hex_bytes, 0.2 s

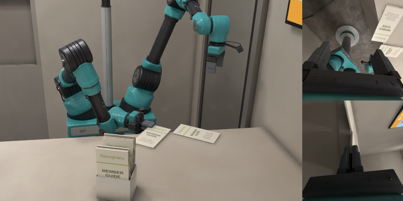R 17 728 1404, 90 1 -44, 0 -100 -1, 4. L 300 474 1515, 0 100 2, -46 2 -89, 94. Camera 733, 1 39 92, 100 -2 0

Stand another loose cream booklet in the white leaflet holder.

7C98CB7F480E801836FFF800800800800800800000
